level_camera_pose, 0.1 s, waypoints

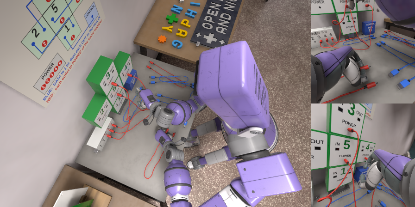R -102 897 370, -52 81 26, -23 -43 87, 12, tips 17 28 106, 18 66 108, 6 44 74, -10 40 66. L 55 1063 232, 27 86 42, 84 0 -54, 1, tips 18 -34 106, 18 -57 108, 7 -43 65, -10 -41 58. Base. Camera 1094, -1 93 36, 100 1 0
R475724343448581526477457587012t500500500i500500500m500500500r500500500 L514766308527586542584500446001t500500500i500500500m500500500r500500500 B500500500

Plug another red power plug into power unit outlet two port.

R475724343448581527477456587012i499501500m499500500r500500499 L514764308528586543583500445000t500497498i501504498m500500499
